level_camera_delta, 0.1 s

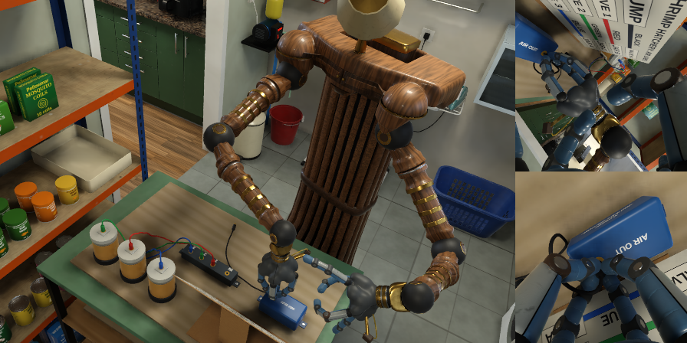R 196 1263 857, 5 100 -7, -29 -5 -95, 7, tips 0 -14 178, 12 1 179, 0 12 179, -14 -1 179. L 288 1071 722, -82 50 28, -35 -5 -94, 28, tips 0 24 163, 146 0 158, 0 -24 163, -146 0 157. Base. Camera 1364, 7 65 76, 99 -11 0

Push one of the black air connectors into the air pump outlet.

R500508501500500500493t500526482i462500470m500462470r537501472 L500500500500500500501t500500500i500500500m500500500r500500500 B500500500
